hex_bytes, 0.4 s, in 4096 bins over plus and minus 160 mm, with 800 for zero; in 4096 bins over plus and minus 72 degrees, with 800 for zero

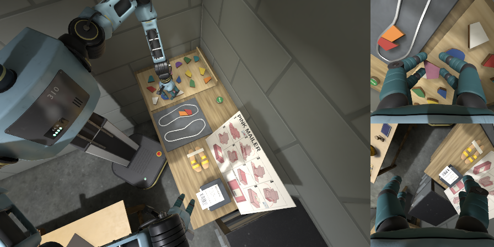R -54 618 -86, 0 100 0, 45 0 89, 112, tips 19 -66 131, 19 66 131, -19 66 131, -19 -66 131. L -134 897 533, 7 99 -12, -87 12 47, 20, tips 19 20 130, 19 -17 130, -19 -21 131, -19 23 131. Base. Camera 975, -5 93 36, 100 5 0

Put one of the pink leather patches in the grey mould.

8008008008008008000008008008008008008008008008008008008009D55358F485B8D23D8D1E800800800800800800800800800800800800800800800
